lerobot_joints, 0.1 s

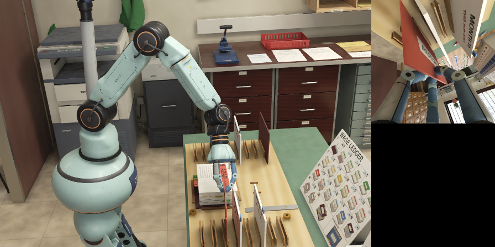R joints 18 31 112 -60 38 93, 437 -283 203, 0 -57 -82, 49 -71 50, 0, tips 0 -7 146, 8 5 146, -6 2 145. Torso joints 321. Base. Camera 309 -1528 1058, 1 90 -44, 100 -4 -5
{"j1.pos": 17.6, "j2.pos": 30.6, "j3.pos": 112.4, "j4.pos": -59.8, "j5.pos": 37.7, "j6.pos": 93.4, "grip.pos": 0, "thumb_x.pos": 0.0, "thumb_y.pos": -6.8, "thumb_z.pos": 145.8, "index_x.pos": 7.5, "index_y.pos": 5.5, "index_z.pos": 146.5, "middle_x.pos": -5.7, "middle_y.pos": 1.7, "middle_z.pos": 144.6, "t1.pos": 321.4, "forward.pos": 0.0, "left.pos": 0.0, "turn_left.pos": 0.0}

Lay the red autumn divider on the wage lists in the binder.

{"j1.pos": 15.5, "j2.pos": 24.9, "j3.pos": 112.2, "j4.pos": -52.9, "j5.pos": 42.4, "j6.pos": 86.7, "grip.pos": 17, "thumb_x.pos": 0.0, "thumb_y.pos": 14.0, "thumb_z.pos": 132.0, "index_x.pos": -20.8, "index_y.pos": -11.7, "index_z.pos": 122.7, "middle_x.pos": 18.7, "middle_y.pos": -10.8, "middle_z.pos": 124.5, "t1.pos": 321.4, "forward.pos": -0.2, "left.pos": -0.2, "turn_left.pos": 0.0}
